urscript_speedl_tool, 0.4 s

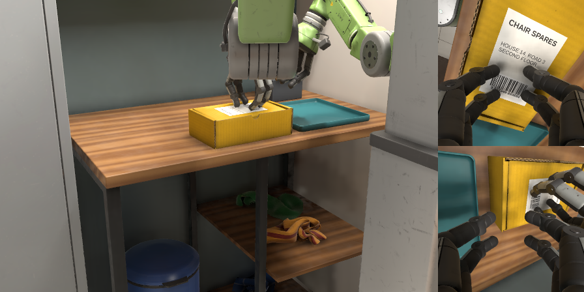R 163 247 1315, -51 85 -12, -71 -50 -50, 36, tips 19 -26 146, 18 25 146, -18 26 147, -18 -26 147. L 72 298 1251, -2 100 3, -79 -3 61, 28, tips 19 22 146, 18 -22 147, -18 -22 147, -18 22 146. Base. Camera 1183, 0 32 95, 100 1 0

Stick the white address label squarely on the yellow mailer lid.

speedl(in_tool([0.000, 0.001, 0.000, 0.00, 0.00, 0.00]), a=5) # right
rq_move(182) # right
set_thumb([0.000, 0.000, 0.000]) # right
set_index([0.000, 0.000, 0.000]) # right
set_middle([0.000, 0.000, 0.000]) # right
set_ring([0.000, 0.000, 0.000]) # right
speedl(in_tool([0.001, -0.001, 0.017, 0.00, 0.00, 0.00]), a=5) # left
rq_move(197) # left
set_thumb([0.000, 0.000, 0.000]) # left
set_index([0.000, 0.000, 0.000]) # left
set_middle([0.000, 0.000, 0.000]) # left
set_ring([0.000, 0.000, 0.000]) # left
set_base([0.000, 0.000, 0.000])
